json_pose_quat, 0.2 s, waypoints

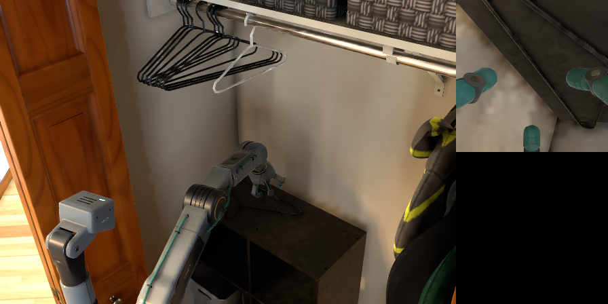R 296 -759 1028, 17 -50 -85, 88 46 -10, 72, tips 0 -44 146, 38 22 146, -38 22 147. Camera -693 402 2158, 60 -59 -54, -72 -69 -5
{"arm": {"position": [0.296, -0.759, 1.028], "rotation": [0.207, 0.488, 0.828, -0.180], "gripper": 0.072, "thumb": [0.000, -0.044, 0.146], "index": [0.038, 0.022, 0.146], "middle": [-0.038, 0.022, 0.147]}}

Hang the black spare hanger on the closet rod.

{"arm": {"position": [0.314, -0.792, 0.993], "rotation": [0.222, 0.452, 0.837, -0.212], "thumb": [0.000, -0.043, 0.146], "middle": [-0.038, 0.022, 0.146]}}
